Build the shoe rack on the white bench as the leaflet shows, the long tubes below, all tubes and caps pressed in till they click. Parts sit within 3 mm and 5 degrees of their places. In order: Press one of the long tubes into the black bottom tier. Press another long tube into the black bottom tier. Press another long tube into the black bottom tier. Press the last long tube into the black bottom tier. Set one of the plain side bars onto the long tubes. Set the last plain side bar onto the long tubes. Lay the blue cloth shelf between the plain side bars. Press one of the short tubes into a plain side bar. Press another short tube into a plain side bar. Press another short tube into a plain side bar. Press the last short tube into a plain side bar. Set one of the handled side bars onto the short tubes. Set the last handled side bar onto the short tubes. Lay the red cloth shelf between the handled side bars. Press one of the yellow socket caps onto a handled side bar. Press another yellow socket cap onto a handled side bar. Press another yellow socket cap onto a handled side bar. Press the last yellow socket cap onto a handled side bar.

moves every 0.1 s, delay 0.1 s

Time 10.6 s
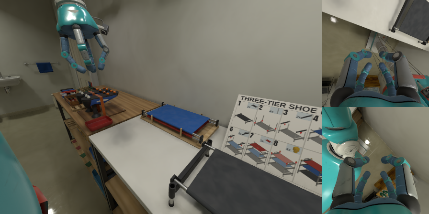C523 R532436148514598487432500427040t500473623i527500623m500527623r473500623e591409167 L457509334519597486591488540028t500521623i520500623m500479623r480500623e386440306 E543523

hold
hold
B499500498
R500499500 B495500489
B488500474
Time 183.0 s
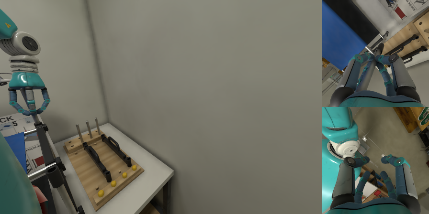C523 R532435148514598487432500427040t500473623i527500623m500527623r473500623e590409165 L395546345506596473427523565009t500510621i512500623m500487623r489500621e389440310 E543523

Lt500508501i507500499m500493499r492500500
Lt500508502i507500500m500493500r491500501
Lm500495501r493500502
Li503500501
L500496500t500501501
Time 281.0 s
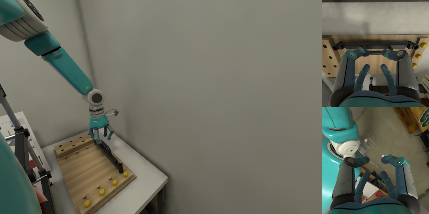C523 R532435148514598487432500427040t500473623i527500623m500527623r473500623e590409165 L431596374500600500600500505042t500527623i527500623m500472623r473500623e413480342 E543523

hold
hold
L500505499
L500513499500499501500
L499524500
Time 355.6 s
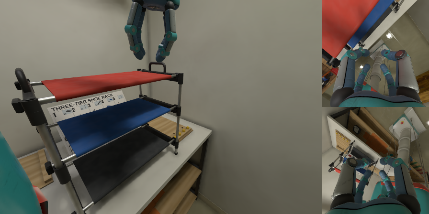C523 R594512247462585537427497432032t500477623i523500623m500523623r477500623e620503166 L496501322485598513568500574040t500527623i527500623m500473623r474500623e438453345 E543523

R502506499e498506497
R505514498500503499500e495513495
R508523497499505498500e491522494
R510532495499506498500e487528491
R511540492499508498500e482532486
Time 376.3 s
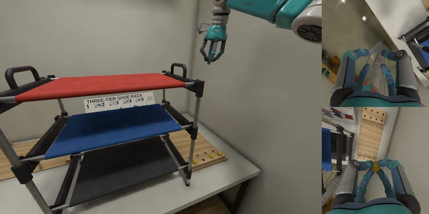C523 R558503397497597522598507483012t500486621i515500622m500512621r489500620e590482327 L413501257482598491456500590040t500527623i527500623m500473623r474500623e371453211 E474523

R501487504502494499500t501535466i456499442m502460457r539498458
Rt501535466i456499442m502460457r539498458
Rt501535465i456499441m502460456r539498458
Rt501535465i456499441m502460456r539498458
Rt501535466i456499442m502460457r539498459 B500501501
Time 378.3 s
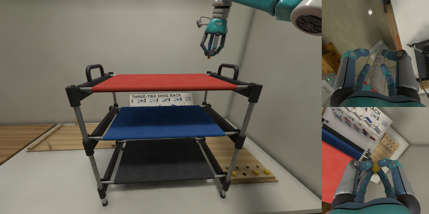C523 R558499399496597524599506491012t500486621i515500622m500512621r489500621e588478327 L414501257482598491456500590040t500527623i527500623m500473623r474500623e371453212 E474523

Rt501535466i457498443m503461459r539497461
Rt501535465i457498442m503461459r539497461
Rt501535465i457498442m503461459r539497461
Rt501535465i457498442m503461459r539497461
R500499498499499500500t501535465i457498442m503461459r539497461 B500500500
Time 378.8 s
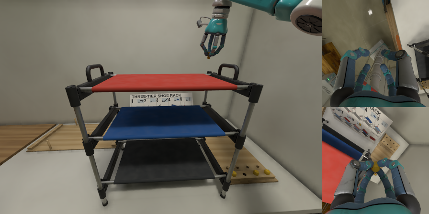C523 R558499399496597524599506491012t500486621i515500622m500512621r489500621e588478327 L414501257482598491456500590040t500527623i527500623m500473623r474500623e371453212 E474523

R500500495498498499500t501535465i457498442m503461459r539497461
R500501489497496499500t501535465i457498441m503461459r539497461
R500506489495494498500t501535465i457498441m503461459r539497461
R499512492493492497500t501535466i457498442m503461460r538497462e501499500
R500515494493492497500t501535466i457498442m503461460r538497462e499498501 L500499501
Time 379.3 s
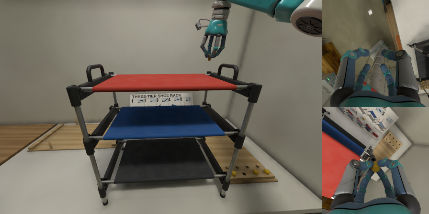C523 R557502395498599516600503500012t500486621i515500622m500512621r489500621e588478327 L414500257482598491456500590040t500527623i527500623m500473623r474500623e371453211 E474523

R502513496495494497500t501535466i457498442m503461460r538497462
R502511497497496498500t501535465i457498441m503461460r538497462
R501508498t501535465i457498441m503461460r538497462
R500504499t501535465i457498441m503461460r538497462
Rt501535465i457498441m503461460r538497462
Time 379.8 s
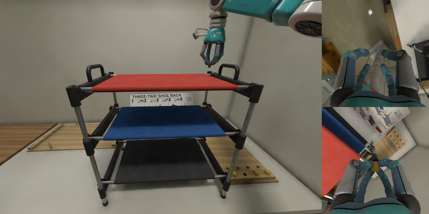C523 R558508394500599511600500506012t500486621i515500622m500512621r489500621e588479327 L414501258482598491456500590040t500527623i527500623m500473623r474500623e371453212 E474523

Rt501535465i457498441m503461460r538496462
Rt501535465i457498441m504461460r538496462
Rt501535465i457498441m504461460r538496462
R500499499t501535465i457498441m504461461r538496463
R501500499t501535465i457498441m504461461r538496463
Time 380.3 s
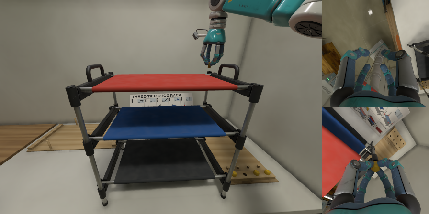C523 R557508394500599511600500506012t500486621i515500622m500512621r489500621e588479327 L414501258482598491456500590040t500527623i527500623m500473623r474500623e371453212 E474523

R503502497t501535465i457498441m504461461r538496463
R503504496t501535465i457498441m504461461r538496463
R502505497t501535465i457498441m504461461r538496463
R501505499t501535465i457498441m504461461r538496463
R501505500t501535465i457498441m504461461r538496463
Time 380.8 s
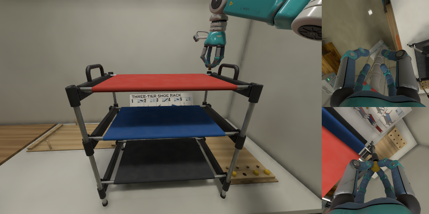C523 R558511393500599511600500506012t500486621i515500622m500512621r489500621e590481327 L414501258482598491456500590040t500527623i527500623m500473623r474500623e371453212 E474523

R501505499t501535465i457498441m504461461r538496464
R501504498t501535465i457498441m504461461r538496464
R501503499t501535465i457498440m504461461r538496463
Rt501535465i457498441m504461461r538496463
Rt501535465i457498441m504461462r538496464
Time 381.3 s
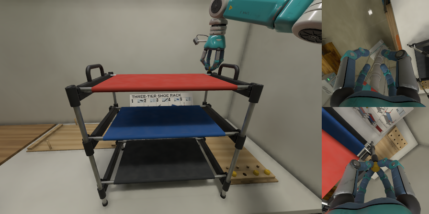C523 R558514393500599511600500506012t500486621i515500621m500512621r489500621e590482326 L414501258482598491456500590040t500527623i527500623m500473623r474500623e371453212 E474523

Rt501535465i457498441m504462462r538496464
Rt501535465i457498441m504462462r538496464
Rt501535465i457498441m504461462r538496464
Rt501535465i457498441m504462462r538496464
R500498498t501535465i457498441m504462462r538496464
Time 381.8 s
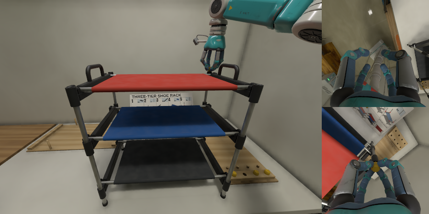C523 R558514393500599511600500506012t500486621i515500621m500512621r489500621e590482326 L414501258482598491456500590040t500527623i527500623m500473623r474500623e371453212 E474523

Rt501535465i457498441m504462462r538496464
Rt501535465i457498440m504462462r538496464
Rt502535465i457498440m504462462r538496464
Rt502535465i457498440m504462462r538495464
Rt502535465i457498440m504462462r538495464
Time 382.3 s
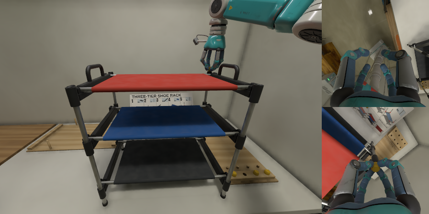C523 R558514393500599511600500506012t500486621i515500621m500512621r489500621e590482326 L414501258482598491456500590040t500527623i527500623m500473623r474500623e371453212 E474523

R501501499t502535465i457498440m504462462r538495464
R501505499t502535465i457498441m504462463r537495465
R501507498t502535465i457498441m505462463r537495465
R501509498t502535465i457498441m505462463r537495465
R501512499499500500500t502535466i457498441m505462463r537495465
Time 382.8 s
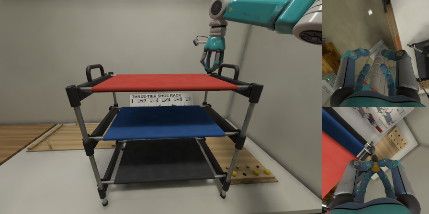C523 R558515393499599511600500506012t500486621i515500621m500512621r489500621e591483326 L414501258482598491456500590040t500527623i527500623m500473623r474500623e371453212 E474523

R501515499t502535466i457498441m505462463r537495466
R501515498t500534468i456500449m500459450r540500451
hold
L501499501
hold
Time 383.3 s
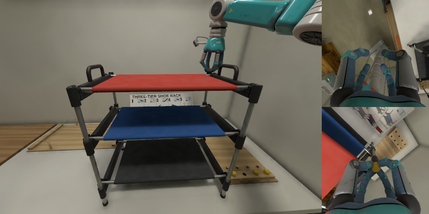C523 R558515394499599512600501506012t500486621i516500621m500512620r490500619e591483327 L414501258482598491456500590040t500527623i527500623m500473623r474500623e371453212 E474523

Rt500531474i458500458m500462460r537500461
R502511499t500515491i477500487m500480487r520500487
R502507499t500499500i499500500m500500501r500500501
R501504499t500498500i501500500m500501500r499500500
R501502499t500498500i502500500m500502500r498500500
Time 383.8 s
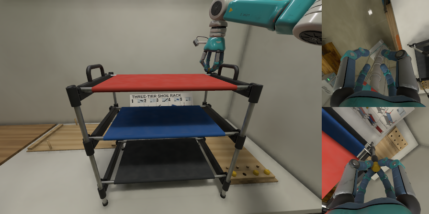C523 R558515393499599511600500506016t500484621i518500623m500513621r488500620e591483326 L414501257482598491456500590040t500527623i527500623m500473623r474500623e371453212 E474523

R501500499t500497500i502500500m500503500r497500500
Rt500490501i508500500m500513501r487500502
Rt500488501i510500500m500514501r485500502
Rt500492501i508500500m500511501r485500502
Rt500497501i504500500m500505501r490500502
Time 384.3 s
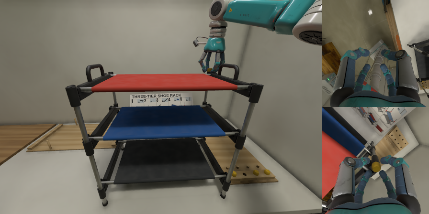C523 R558516393499599510600500506041t500472622i527500623m500526622r475500622e591483326 L414501257482598491456500590040t500527623i527500623m500473623r474500623e371453212 E474523

Rm500502501r496500501
Rr497500502
hold
hold
R500496499t500505500i496500500m500495500r503500501
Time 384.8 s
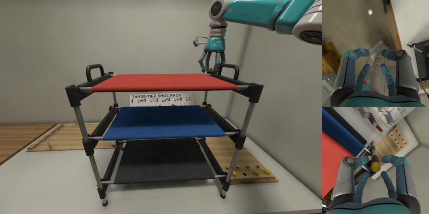C523 R558516393499599510600500506043t500472623i528500623m500528623r473500623e591483326 L414501257482598491456500590040t500527623i527500623m500473623r474500623e371453212 E474523

R500492499r504500500
R500486499
R501484499t500501500i499500500m500499500
R501489499t500506498i491500498m500491497r510500497
Rt500501500i498500500m500499500r501500500
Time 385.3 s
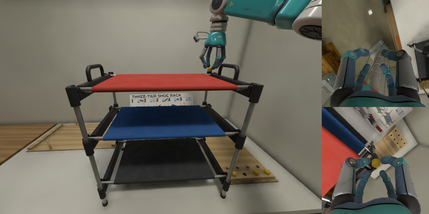C523 R558511393499599510600500506034t500477623i525500623m500523623r477500623e590481327 L414501257482598491456500590040t500527623i527500623m500473623r474500623e371453212 E474523

R500498499t500505499i494500498m500493498r507500498
Rt500498501i502500501m500503501r496500501
Rm500503501
R500498499e502494500
Rr498500501e504489500
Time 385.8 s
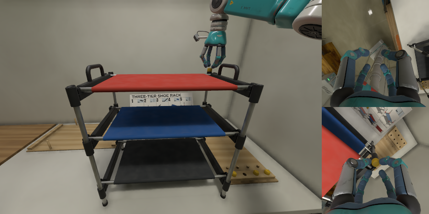C523 R558510393499599510600500506031t500478623i522500623m500522623r478500623e590479327 L414501257482598491456500590040t500527623i527500623m500473623r474500623e371453211 E474523

R501498500e505487499
Re505486498 Le500499499
Re505485497
R501498499e504486497
Re503484497
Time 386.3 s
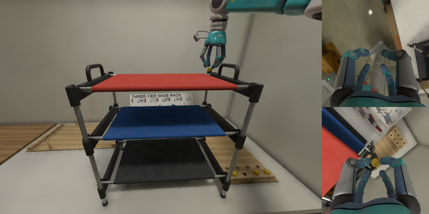C523 R558510393499599510600500506031t500478623i522500623m500522623r477500623e592471326 L414500257482598491456500590040t500527623i527500623m500473623r474500623e371452211 E474523

Re502483497
R500498499501499500500e501485499
Re502490498
R501498499500500500500
hold
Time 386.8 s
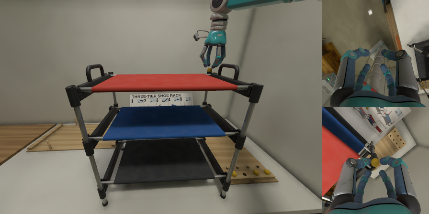C523 R558510393499599511600500507031t500478623i522500623m500522623r477500623e593465325 L414501257482598491456500590040t500527623i527500623m500473623r474500623e371452211 E474523

hold
hold
R501487499500502500500
R504476498500504500500
R510473496500505499500
R518479494499505499500
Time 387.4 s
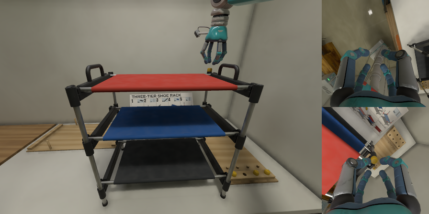C523 R559506393500599510600500504031t500478623i522500623m500522623r477500623e592463325 L414501257482598491456500590040t500527623i527500623m500473623r474500623e371453211 E474523

R529497490499506499500
R536517487499508499500
R537531486499508499500
R534538486499508499500
R529541486500509500500
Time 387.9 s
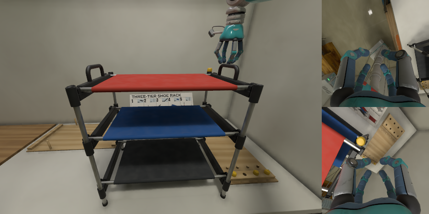C523 R574509388503600508600498491031t500478623i522500623m500522623r477500623e604463320 L414501257482598491456500590040t500527623i527500623m500473623r474500623e371453211 E474523

R527543485500509500500
R525545484499508500500
R523546483499509500500
R519546482499509500500
R515546481499508500500e511507491
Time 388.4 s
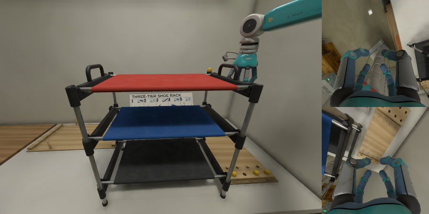C523 R590536379505600506596497472031t500478623i522500623m500522623r477500623e618471312 L414501257482598491456500590040t500527623i527500623m500473623r474500623e371453211 E474523

R510547478499508500500
R505545475500509501500
R500545473500509501500
R495545471499509501500
R491544471499508502500
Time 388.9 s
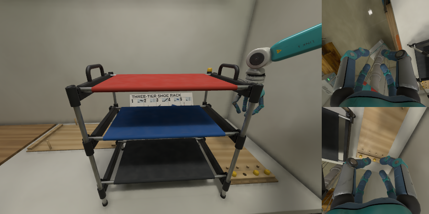C523 R593559368505600504591497458031t500478623i522500623m500522623r477500623e622475309 L414501257482598491456500590040t500527623i527500623m500473623r474500623e371453211 E474523

R490544471499508502500
R489543471499509502500
R488543471499509502500
R488543472500508502500
R488543474500508502500
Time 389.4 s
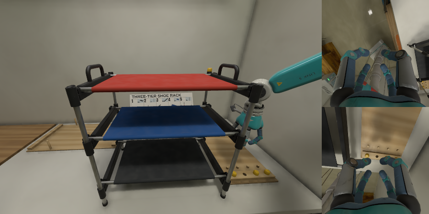C523 R587584352503600501583499444031t500478623i522500623m500522623r477500623e622485309 L414501257482598491456500590040t500527623i527500623m500473623r474500623e371453211 E474523

R489540479499508502500
R492534486499506501500e490521503
R497524492500504501500
R499515497
R501507499
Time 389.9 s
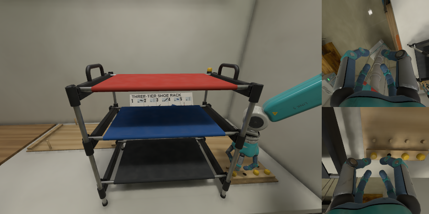C523 R582604343500600500575500434031t500478623i522500623m500522623r477500623e617497310 L414500257482598491456500590040t500527623i527500623m500473623r474500623e371452211 E474523

R500502500
hold
hold
hold
R499502500
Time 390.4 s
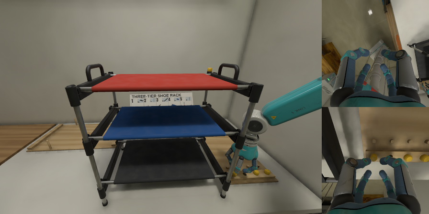C523 R582607343500600500575500434031t500478623i522500623m500522623r477500623e617499310 L414500257482598491456500590040t500527623i527500623m500473623r474500623e371452211 E474523

R498506501
R498512501500501499500
R498517500
R499517499
R500513500
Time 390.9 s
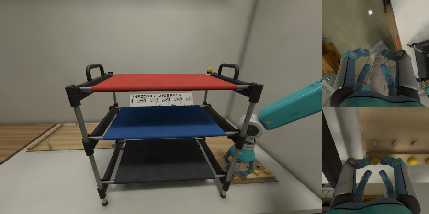C523 R581613343501600500574500433031t500478623i522500623m500522623r477500623e613505310 L414500257482598491456500590040t500527623i527500623m500473623r474500623e371452211 E474523

R500509500
R500505499
R500502499
hold
hold
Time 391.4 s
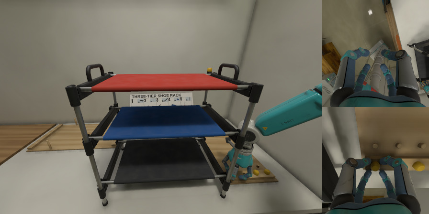C523 R581617344500600500574500433031t500478623i522500623m500522623r478500623e612508310 L414500257482598491456500590040t500527623i527500623m500473623r474500623e371452212 E474523

Rt500504500i497500500m500496500r504500500
Rt500511500i489500500m500489500r511500500
Rt500509500i491500500m500491500r509500500
Rt500516491i476500487m500476487r524500487
R501500499499500500500t500529477i460500464m500461464r538500465
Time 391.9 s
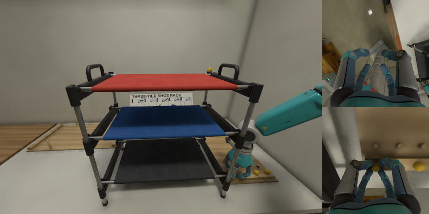C523 R581617344500600500574500433018t500485624i517500624m500516623r484500623e612508310 L414501257482598491456500590040t500527623i527500623m500473623r474500623e372452212 E474523

Rt500534467i456500448m500456448r542500450
Ri456500447m500457448
Rt500533469i456500447m500456447r541500453
Rt500532470i456500446
Rm500456446
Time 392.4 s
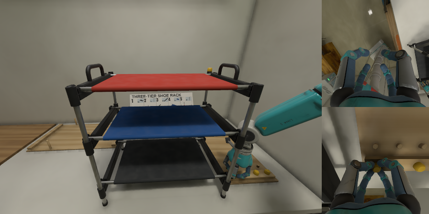C523 R581617344500600500574500433012t500489620i515500622m500514622r489500620e611508310 L414500257482598491456500590040t500527623i527500623m500473623r474500623e371452211 E474523

hold
R501498499
R501492499
R501484499
R500473500
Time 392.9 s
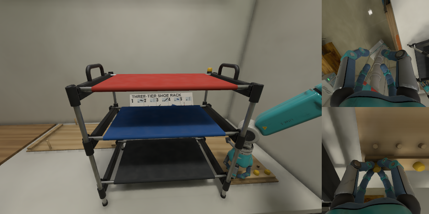C523 R581616343500600499574499433012t500489620i515500622m500514622r489500620e612507310 L414500257482598491456500590040t500527623i527500623m500473623r474500623e371452211 E474523

R500464502500501500500
R502455505500503500500
R504449508500504500500i456500445m501456445r540500454
R506446513500504500500
R508448517499504500500
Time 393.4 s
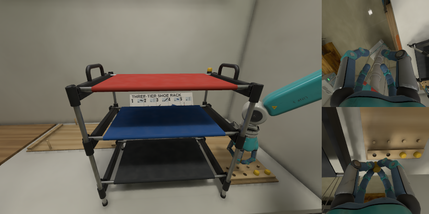C523 R582593346500600500572500430012t500489620i515500622m500514622r489500620e621489309 L414500257482598491456500590040t500527623i527500623m500473623r474500623e371452211 E474523

R509450520499504500500
R510451522499504500500m501456445r540500455
R511452524498504500500
R511453525498504500500
R511453525499504500500e497481502
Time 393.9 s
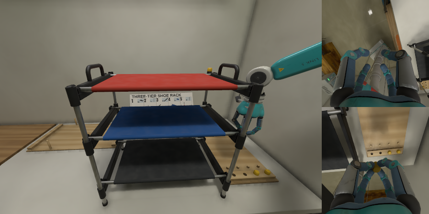C523 R587566358500600498566498425013t500489620i515500622m500514622r489500620e623477308 L414500257482598491456500590040t500527623i527500623m500473623r474500623e371452211 E474523

R510452525499504500500e495483504
R508451522499504500500
R505450517499504500500t501532471i456501444m501456444r540501456
R499448507499503499500
R492448496500503499500
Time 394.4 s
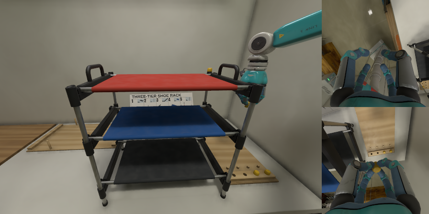C523 R591543369499600496561497421012t500489620i515500622m500514622r489500620e622470309 L414501257482598491456500590040t500527623i527500623m500473623r474500623e371453211 E474523

R486451484501504500500
R482455476501504500500
R480459470500504500500
R478463467500504500500t501531472m501456444r540501457
R476467464501504500500t501531471i456501443m501456443r540501457
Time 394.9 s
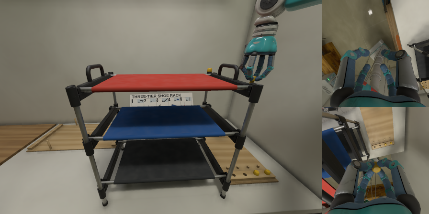C523 R583517360500600496556497417012t500489620i515500622m500514622r489500620e625460303 L414501257482598491456500590040t500527623i527500623m500473623r474500623e371453211 E474523

R475470462501504500500t501531471i456501443m501456443r540501457
R474473459501504500500t501531472i456501443m501456444r540501458
R474478458501504501500t501531472i456501443m501456443r540501458
R474487457501504500500t501531472i456501443m501456443r540501458
R475495459500503500500t501531472m501456443r540501458
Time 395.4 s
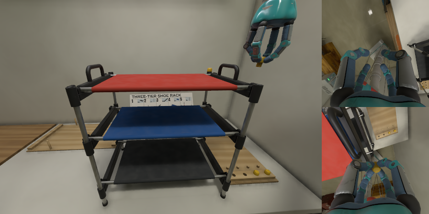C523 R570503339500600499549499413013t500489620i515500622m500514622r489500620e628455298 L414501257482598491456500590040t500527623i527500623m500473623r474500623e371453211 E474523

R481504471500502501500t501531472i456501442m501456443r540501458
R489512483500502501500t501531472i456501442m501456443r540501458
R496514492t501531472i456501442m501456442r540501458
R500512497t501531472i456501442m501456442r540501458
R501508499t501531472i456501442m501456442r540501459
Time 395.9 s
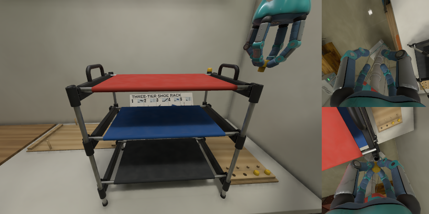C523 R561507325500600500545500411013t500488620i515500622m500514622r489500620e628455298 L414501257482598491456500590040t500527623i527500623m500473623r474500623e371453211 E474523

R500503500t501531472i456501442m501457442r540501459
Rt501531472m501457442r540501459
Rt501531472i456501441m501457442r540501459
Rt501531472i456501441m501457442r540501459
Rt501531472i456501441m501457442r540501459
R501499499t501531473i456501441m501457442r540501460
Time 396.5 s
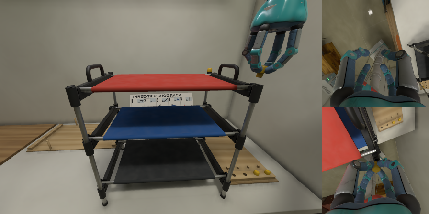C523 R561509325500600500545500411012t500488620i514500622m500514622r489500620e628455298 L414501257482598491456500590040t500527623i527500623m500473623r474500623e371453211 E474523

R502502499t501531473i456501441m501457442r540501460
R503505498t501531473i456501441m502457442r540501460
R502505498t501531473i456501441m502457442r540501460
R501505499t501531473m502457442r540501460
R500505500t501531473m502457442r540501460
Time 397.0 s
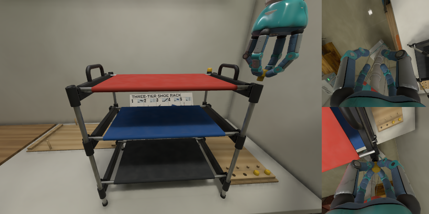C523 R562511325500600500545500411013t500488621i514500622m500514622r488500620e628455297 L414501257482598491456500590040t500527623i527500623m500473623r474500623e371453211 E474523

R500505500t501531473i456501440m502457441r540501460
R500505499t501531473i456501440m502457441r540501460
R500504499t501531473i456501440m502457441r539501460
R501502499t501531473i456501440m502457443r539501460
Rt501531473i456501441m502457443r539502460
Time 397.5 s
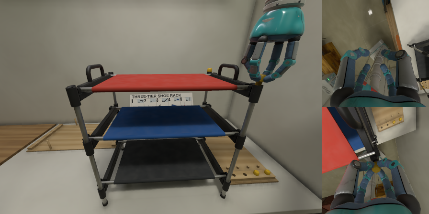C523 R562514325500600500546500411013t500488621i514500621m500514621r488500620e628456298 L414501257482598491456500590040t500527623i527500623m500473623r474500623e371453212 E474523

Rt501531474i456501441m502457443r539502461
Rt501531474m502457443r539502461
Rt501531473i456501440m502457443r539502461
Rt501531473i456501440m502457442r539502461
R500499500t501531473i457501440m502457442r539502461
R500500501t501531473i457501440m502457442r539502461
Rt501531473i457501440m502457442r539502461
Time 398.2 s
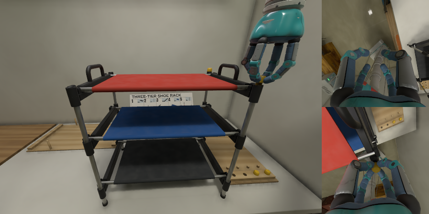C523 R562514325500600500545500411013t500488621i514500621m500514621r488500620e628456298 L414501257482598491456500590040t500527623i527500623m500473623r474500623e371453211 E474523

R501499500t501531473i457501441m502457442r539502461
Rt501531473i457501441m502457442r539502461
Rt501531474i457501441m502457443r539502462
R500500500t501531474i457501441m502457443r539502462
R500504500t501531473i457501441m502457442r539502462
R500507500t502531473i457501441m502457442r539502462
R501508500t502531474i457501441m502457442r539502462
